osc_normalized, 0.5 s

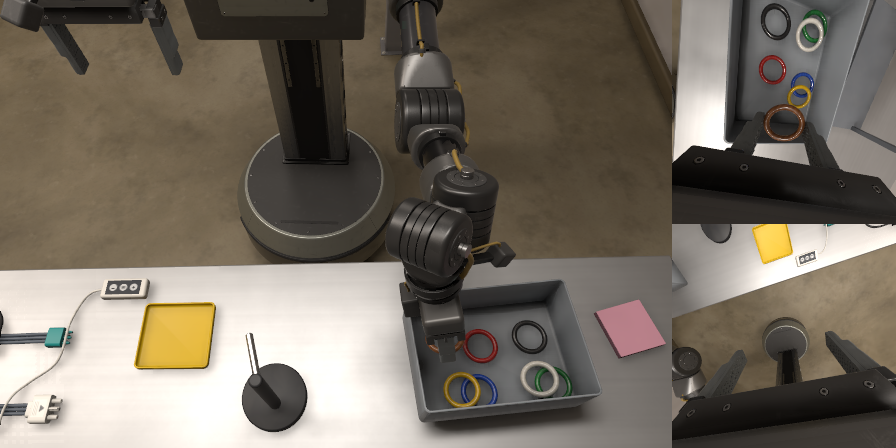R 518 -98 382, 0 0 -100, 0 -100 0, 110. L 756 308 116, 22 19 -96, 97 10 24, 54. Camera 972 208 799, -49 -8 -87, -6 100 -5

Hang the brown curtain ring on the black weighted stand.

[0.000, 0.000, 0.000, 0.000, 0.000, 0.000, -1.00, 0.059, -0.214, 0.209, 0.366, -0.405, -0.069, 0.20]
